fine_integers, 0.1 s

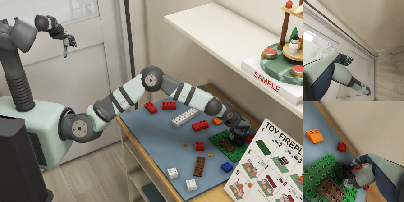R 313 -735 54, 0 0 -100, 74 -67 0, 42, tips 13 12 104, 20 66 105, 5 67 105, -8 33 55. L 516 59 234, 0 0 -100, -100 0 0, 81, tips 13 10 103, 18 -89 104, 3 -89 105, -11 -90 102. Base. Camera -806 -761 1063, 75 25 -61, 28 -96 -5
31289,-73509,5374,28676,12807,-55,4192,1275,1194,10442,1982,6624,10525,517,6668,10520,-818,3350,5501,51587,5890,23409,-22213,22215,46,8060,1260,1028,10332,1776,-8899,10427,337,-8948,10526,-1057,-9014,10209,0,0,0

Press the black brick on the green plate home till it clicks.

31940,-74071,6219,28674,12818,-45,4195,1271,1216,10442,1979,6631,10527,511,6735,10521,-816,3350,5513,51572,5923,23411,-22212,22214,63,8060,1259,1028,10332,1776,-8899,10427,337,-8948,10526,-1057,-9014,10209,3,0,3
